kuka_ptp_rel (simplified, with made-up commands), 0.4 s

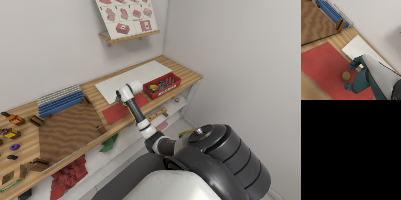R joints 23 1 104 7 -89 -8, 535 -214 55, 0 0 -100, 98 18 0, 42, tips 15 18 125, 24 75 126, 6 76 126, -10 40 66, -22 39 60. Torso joints 359. Base. Camera 68 -53 608, 51 -43 -75, -63 -78 2

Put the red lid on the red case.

PTP_REL {A1 -1.20, A2 0.08, A3 -1.40, A4 0.08, A5 2.59, A6 -0.28}
GRIP(42.5)
